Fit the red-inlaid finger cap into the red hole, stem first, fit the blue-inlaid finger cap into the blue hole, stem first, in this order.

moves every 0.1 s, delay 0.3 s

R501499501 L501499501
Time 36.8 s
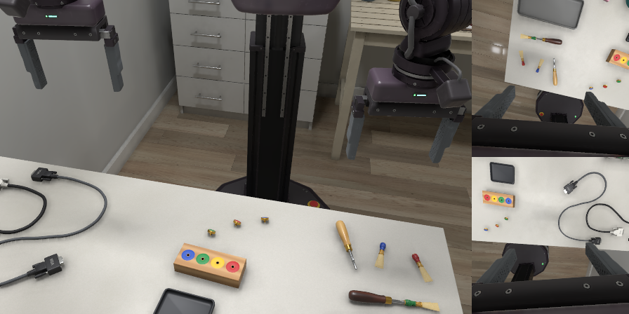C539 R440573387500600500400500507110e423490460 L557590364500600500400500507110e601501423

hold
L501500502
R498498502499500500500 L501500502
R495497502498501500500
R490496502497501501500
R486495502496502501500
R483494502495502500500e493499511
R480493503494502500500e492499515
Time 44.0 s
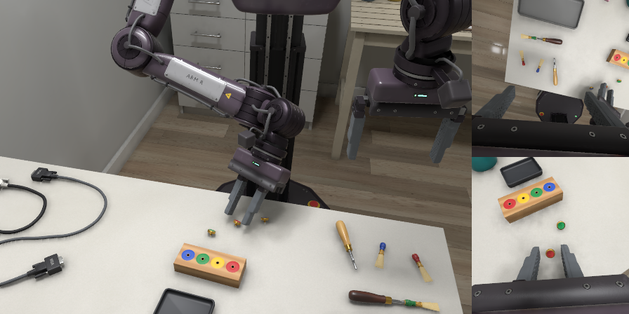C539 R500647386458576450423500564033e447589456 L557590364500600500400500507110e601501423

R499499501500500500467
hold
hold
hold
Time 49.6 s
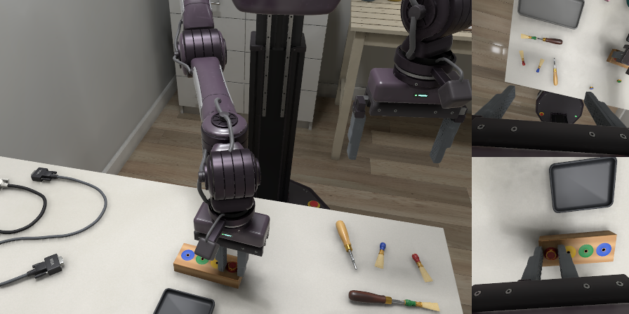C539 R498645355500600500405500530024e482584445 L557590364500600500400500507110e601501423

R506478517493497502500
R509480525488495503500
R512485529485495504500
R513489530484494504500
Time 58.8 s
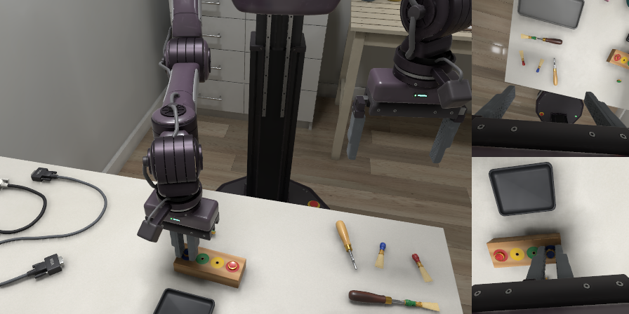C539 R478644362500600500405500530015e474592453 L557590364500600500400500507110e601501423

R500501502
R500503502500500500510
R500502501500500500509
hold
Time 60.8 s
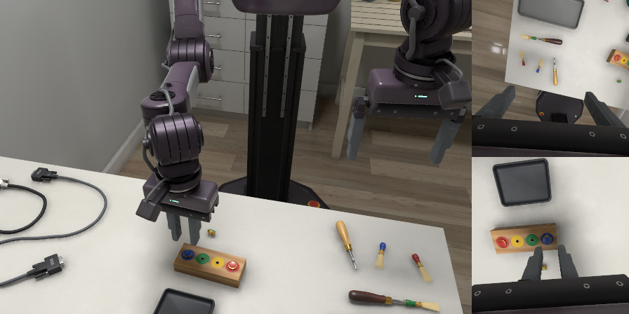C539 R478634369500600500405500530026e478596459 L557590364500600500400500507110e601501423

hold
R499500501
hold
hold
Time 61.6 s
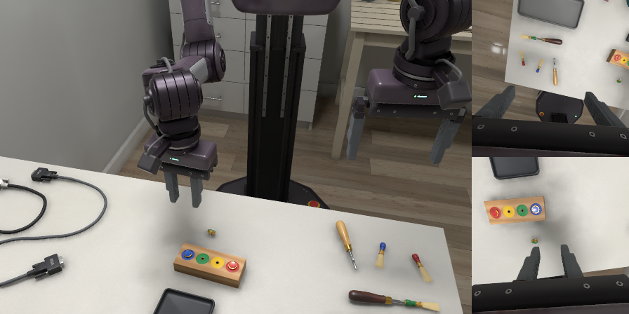C539 R477627380500600500405500530033e481599465 L557590364500600500400500507110e601501423

hold
hold
hold
hold
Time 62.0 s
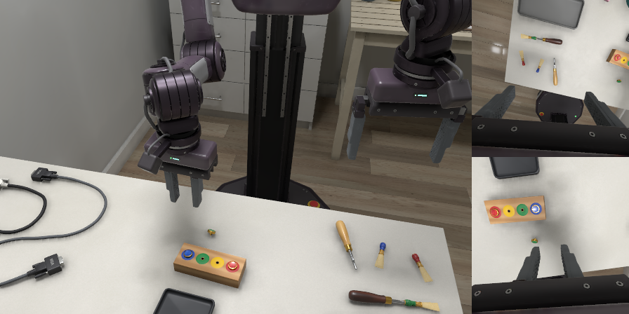C539 R477627380500600500405500530033e481599465 L557590364500600500400500507110e601501423

hold
hold
hold
hold
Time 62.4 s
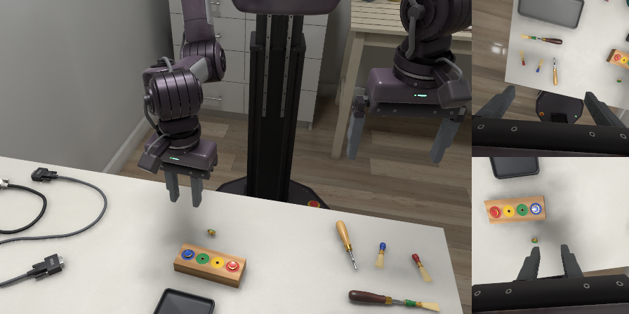C539 R477627380500600500405500530033e481599465 L557590364500600500400500507110e601501423

hold
hold
hold
hold
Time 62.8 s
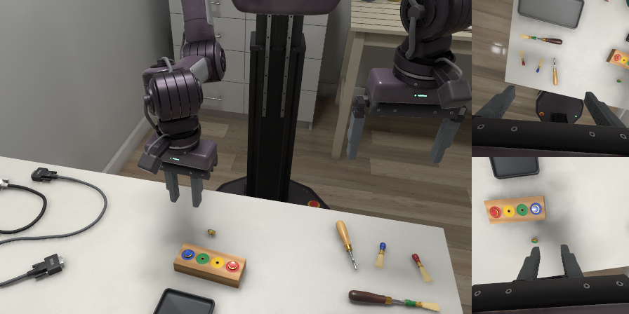C539 R477627380500600500405500530033e481599465 L557590364500600500400500507110e601501423

hold
hold
hold
hold
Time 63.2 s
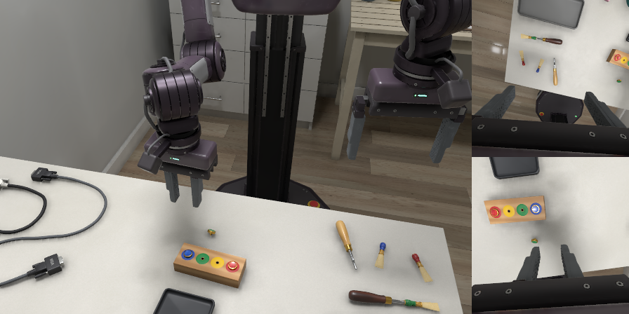C539 R477627380500600500405500530033e481599465 L557590364500600500400500507110e601501423

done
